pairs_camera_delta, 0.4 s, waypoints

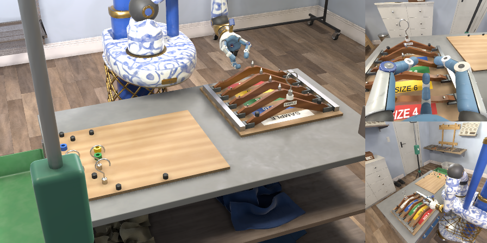R 210 -233 1911, 23 69 -69, -85 48 19, 40, tips 0 -28 146, 24 14 146, -24 14 146. Base. Camera 921, -2 -86 -51

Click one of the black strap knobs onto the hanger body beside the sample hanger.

position x=-8 y=+84 z=-121 rotation rx=+14.1 ry=+2.2 rz=+3.2 grip=+1 index index_x=+1 index_y=+0 index_z=+0 middle middle_x=+0 middle_y=+0 middle_z=+0 | base forward=+0 left=+0 turn_left=+0.0
